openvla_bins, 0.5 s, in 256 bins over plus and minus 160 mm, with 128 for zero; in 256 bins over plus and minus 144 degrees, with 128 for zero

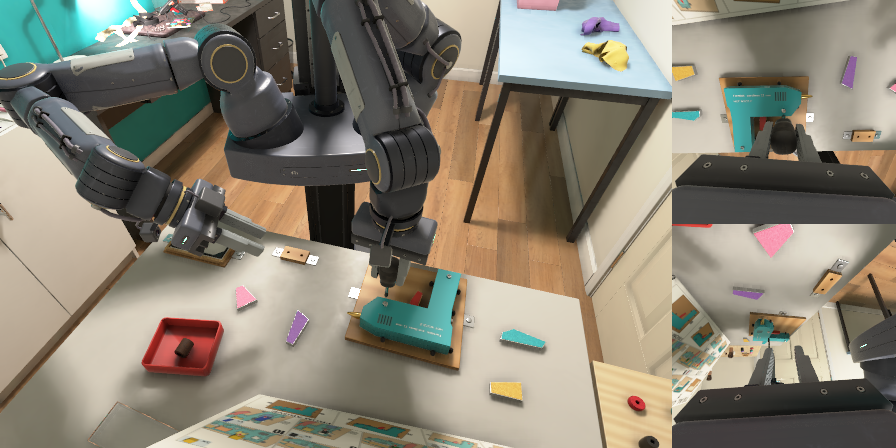R -131 26 626, 80 40 45, -5 -70 71, 30. L 84 78 612, 3 69 72, -92 -27 29, 31. Base. Camera 616, -2 -72 -70

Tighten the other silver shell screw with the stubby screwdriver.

128 128 128 128 128 128 69 128 140 139 128 128 128 0 128 128 128
